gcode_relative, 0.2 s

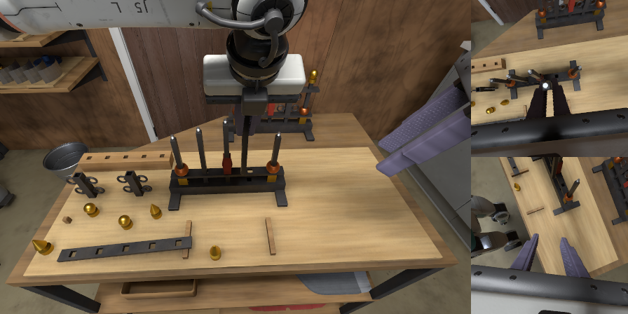R 374 -254 292, 17 29 -94, 86 -51 0, 47. L 490 -42 261, 41 0 -91, -1 -100 -1, 12. Base. Head -3 46. Camera 151 -4 530, 69 -4 -72, -5 -100 0

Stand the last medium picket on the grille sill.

T2 G91 G1 X25.8 Y-15.4 Z-18.0 A-0.1 B0.1 C0.3 S0.0
